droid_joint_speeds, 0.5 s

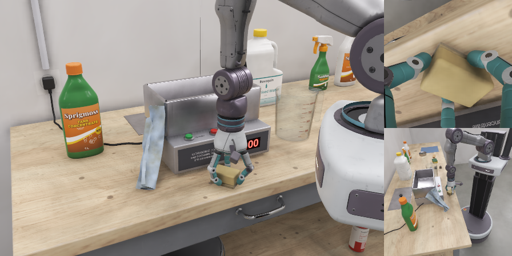R joints 27 60 120 0 -17, 329 -137 20, -1 0 -100, 98 -17 -1, 41, tips 0 -25 122, 25 14 123, -24 14 123. Torso joints 801. Camera 166 571 461, 31 -86 -40, -94 -34 -1

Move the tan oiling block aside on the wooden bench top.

[0.00, 0.00, 0.00, 0.00, 0.00, 0.42, 0.000, -0.032, 0.003, 0.032, 0.017, 0.002, -0.032, 0.017, 0.002, 0.000]
